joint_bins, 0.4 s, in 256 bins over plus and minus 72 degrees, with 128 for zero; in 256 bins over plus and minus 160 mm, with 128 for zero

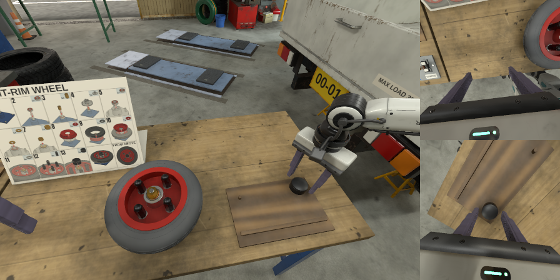R joints 102 66 -122 111 -93 69 106, 402 -338 873, 0 0 -100, 88 47 -1, 64. L joints 115 85 -108 127 96 -94 43, 329 360 1003, 0 0 -100, 1 -100 0, 104. Torso joints 396. Base. Camera 149 -13 1366, 68 -11 -72, -16 -99 0

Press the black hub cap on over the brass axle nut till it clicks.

123 126 127 126 125 124 129 128 128 128 128 128 128 128 128 208 127 128 128 128
